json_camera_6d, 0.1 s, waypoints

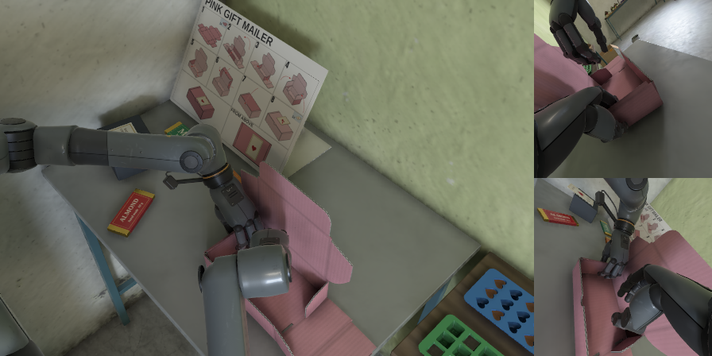R 0 170 1052, 9 60 79, 1 -80 60, 30, tips 17 24 123, 26 70 125, 6 70 124, -15 70 121. L -69 127 1211, 0 66 75, -69 -55 48, 5, tips 17 -49 120, 26 -70 124, 6 -71 123, -15 -71 120. Base. Camera 1024, 0 -66 -75
{"right": {"position": [0.000, 0.170, 1.052], "rotation": [-0.996, 0.051, 0.079, 0.007, -0.798, 0.602], "gripper": 0.030, "thumb": [0.017, 0.024, 0.123], "index": [0.026, 0.070, 0.125], "middle": [0.006, 0.070, 0.124], "ring": [-0.015, 0.070, 0.121]}, "left": {"position": [-0.069, 0.127, 1.211], "rotation": [-0.727, 0.520, -0.448, -0.686, -0.547, 0.479], "gripper": 0.005, "thumb": [0.017, -0.049, 0.120], "index": [0.026, -0.070, 0.124], "middle": [0.006, -0.071, 0.123], "ring": [-0.015, -0.071, 0.120]}, "base": [0.000, 0.000, 0.000]}

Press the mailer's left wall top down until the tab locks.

{"right": {"position": [-0.022, 0.164, 1.057], "rotation": [-0.972, -0.147, 0.181, 0.226, -0.780, 0.583], "gripper": 0.030, "thumb": [0.017, 0.024, 0.123], "index": [0.026, 0.070, 0.125], "middle": [0.006, 0.070, 0.124], "ring": [-0.015, 0.070, 0.121]}, "left": {"position": [-0.069, 0.132, 1.215], "rotation": [-0.721, 0.529, -0.448, -0.693, -0.550, 0.467], "gripper": 0.000, "thumb": [0.020, -0.064, 0.114], "index": [0.025, -0.061, 0.121], "middle": [0.006, -0.067, 0.122], "ring": [-0.015, -0.068, 0.120]}, "base": [0.000, 0.000, 0.000]}
